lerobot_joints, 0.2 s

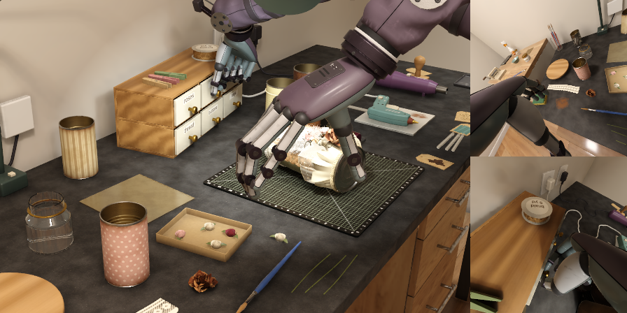R joints 33 53 -21 48 -23 52 100, 554 -795 101, 37 5 -93, -54 -80 -26, 0, tips 15 31 140, 15 54 141, 7 35 80, -9 32 70, -22 32 63. L joints -88 57 -64 101 22 30 23, 558 -79 239, 0 0 -100, -100 0 0, 114, tips 15 24 137, 21 -109 141, 4 -109 141, -13 -110 136, -28 -111 118. Torso joints 474. Camera 767 573 583, -17 -89 -42, -98 18 2
{"right_j1.pos": 32.8, "right_j2.pos": 52.6, "right_j3.pos": -20.9, "right_j4.pos": 48.0, "right_j5.pos": -22.7, "right_j6.pos": 51.9, "right_j7.pos": 99.9, "right_grip.pos": 0, "right_thumb_x.pos": 14.8, "right_thumb_y.pos": 31.2, "right_thumb_z.pos": 139.8, "right_index_x.pos": 14.9, "right_index_y.pos": 54.0, "right_index_z.pos": 141.2, "right_middle_x.pos": 6.7, "right_middle_y.pos": 35.0, "right_middle_z.pos": 79.9, "right_ring_x.pos": -9.1, "right_ring_y.pos": 32.2, "right_ring_z.pos": 70.3, "right_little_x.pos": -22.3, "right_little_y.pos": 31.9, "right_little_z.pos": 62.6, "left_j1.pos": -87.8, "left_j2.pos": 57.1, "left_j3.pos": -64.5, "left_j4.pos": 100.9, "left_j5.pos": 21.6, "left_j6.pos": 29.7, "left_j7.pos": 22.6, "left_grip.pos": 100, "left_thumb_x.pos": 15.0, "left_thumb_y.pos": 24.4, "left_thumb_z.pos": 137.4, "left_index_x.pos": 21.1, "left_index_y.pos": -109.2, "left_index_z.pos": 140.6, "left_middle_x.pos": 4.0, "left_middle_y.pos": -109.3, "left_middle_z.pos": 140.5, "left_ring_x.pos": -12.6, "left_ring_y.pos": -110.0, "left_ring_z.pos": 135.9, "left_little_x.pos": -28.1, "left_little_y.pos": -111.1, "left_little_z.pos": 118.1, "t1.pos": 474.3}

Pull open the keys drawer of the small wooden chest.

{"right_j1.pos": 32.7, "right_j2.pos": 52.6, "right_j3.pos": -21.0, "right_j4.pos": 48.1, "right_j5.pos": -22.7, "right_j6.pos": 51.9, "right_j7.pos": 99.9, "right_grip.pos": 0, "right_thumb_x.pos": 16.9, "right_thumb_y.pos": 51.5, "right_thumb_z.pos": 132.7, "right_index_x.pos": 18.6, "right_index_y.pos": 29.7, "right_index_z.pos": 130.1, "right_middle_x.pos": 6.7, "right_middle_y.pos": 34.9, "right_middle_z.pos": 75.8, "right_ring_x.pos": -9.1, "right_ring_y.pos": 32.2, "right_ring_z.pos": 66.3, "right_little_x.pos": -22.3, "right_little_y.pos": 31.9, "right_little_z.pos": 59.6, "left_j1.pos": -87.8, "left_j2.pos": 57.1, "left_j3.pos": -64.5, "left_j4.pos": 101.0, "left_j5.pos": 21.6, "left_j6.pos": 29.7, "left_j7.pos": 22.6, "left_grip.pos": 100, "left_thumb_x.pos": 15.0, "left_thumb_y.pos": 24.4, "left_thumb_z.pos": 137.4, "left_index_x.pos": 21.1, "left_index_y.pos": -109.2, "left_index_z.pos": 140.6, "left_middle_x.pos": 4.0, "left_middle_y.pos": -109.3, "left_middle_z.pos": 140.5, "left_ring_x.pos": -12.6, "left_ring_y.pos": -110.0, "left_ring_z.pos": 135.9, "left_little_x.pos": -28.1, "left_little_y.pos": -111.1, "left_little_z.pos": 118.1, "t1.pos": 474.3}
